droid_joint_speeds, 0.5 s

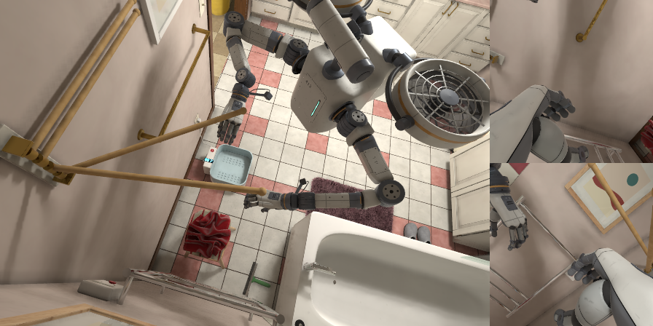R joints 97 56 -95 132 40 -39 51, 441 -18 1372, 44 26 -86, 54 69 49, 56, tips 15 11 125, 21 82 125, 4 82 125, -12 83 122, -27 85 109. L joints 95 82 -116 114 96 -16 -41, 458 238 1233, 43 -1 -90, -52 82 -26, 55, tips 15 -12 124, 21 -82 126, 4 -82 125, -12 -83 122, -27 -85 109. Torso joints 878. Camera 704 407 2281, -26 -31 -92, -87 49 8

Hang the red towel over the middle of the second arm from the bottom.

[0.27, 0.49, -0.31, -0.25, 1.05, 0.38, -1.27, 0.41, 0.000, 0.000, 0.000, 0.000, 0.000, 0.000, 0.000, 0.000, 0.000, 0.000, 0.000, 0.000, 0.000, 0.000, 0.000, -0.04, -0.49, 0.19, -0.08, 0.21, -0.27, -0.34, 0.42, 0.000, 0.000, 0.000, 0.000, 0.000, 0.000, 0.000, 0.000, 0.000, 0.000, 0.000, 0.000, 0.000, 0.000, 0.000, 0.000]
